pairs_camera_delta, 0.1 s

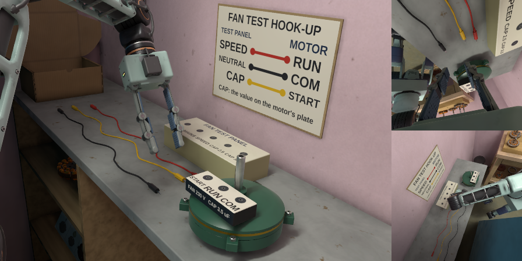R -63 20 784, 28 95 -13, 89 -20 42, 44. Base. Camera 429, 5 -93 -38

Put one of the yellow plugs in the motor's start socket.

position x=+0 y=+6 z=+42 rotation rx=-4.7 ry=-5.2 rz=-3.9 | base forward=+0 left=+0 turn_left=+0.0
